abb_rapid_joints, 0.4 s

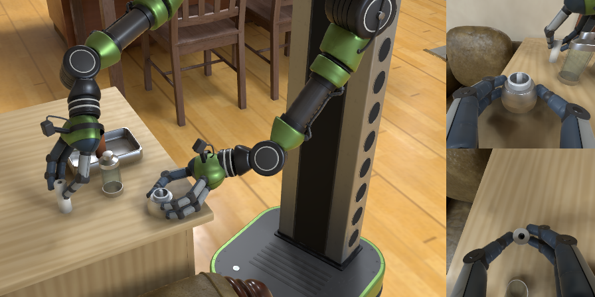R joints -2 19 56 50 -50 60, 682 -148 59, 53 -5 -85, -10 -100 0, 19, tips 0 -18 146, 12 18 147, -12 18 147. L joints -19 10 32 127 -47 -52, 558 -1 20, 94 -24 -23, -27 -96 -7, 47, tips 0 32 145, 12 -30 146, -12 -35 145. Torso joints 828. Base. Camera 1147 661 751, -63 -53 -57, -64 77 -1
T_ROB_R: MoveAbsJ [-1.6,18.7,55.6,50.2,-50.1,60.2], vmax, fine, tool0;
T_ROB_R: g_MoveTo 19.1;
T_ROB_R: Set_thumb [0.0,-18.2,145.9];
T_ROB_R: Set_index [11.5,17.8,146.9];
T_ROB_R: Set_middle [-11.5,18.1,147.1];
T_ROB_L: MoveAbsJ [-19.2,10.0,31.7,127.4,-46.7,-51.8], vmax, fine, tool0;
T_ROB_L: g_MoveTo 47.4;
T_ROB_L: Set_thumb [0.0,32.1,144.9];
T_ROB_L: Set_index [11.5,-29.8,146.2];
T_ROB_L: Set_middle [-11.5,-34.9,145.3];
Set_torso [828.5];
Set_base [0.0,0.0,0.0];

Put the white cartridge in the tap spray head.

T_ROB_R: MoveAbsJ [-1.6,18.4,56.8,49.6,-50.7,61.0], vmax, fine, tool0;
T_ROB_R: g_MoveTo 2.1;
T_ROB_R: Set_thumb [0.0,-9.2,142.7];
T_ROB_R: Set_index [11.5,11.8,144.6];
T_ROB_R: Set_middle [-11.5,11.4,144.8];
T_ROB_L: MoveAbsJ [-19.2,10.0,31.5,127.4,-46.8,-51.9], vmax, fine, tool0;
T_ROB_L: g_MoveTo 32.5;
T_ROB_L: Set_thumb [0.0,-0.8,133.6];
T_ROB_L: Set_index [11.5,-2.3,136.8];
T_ROB_L: Set_middle [-11.5,-5.9,136.7];
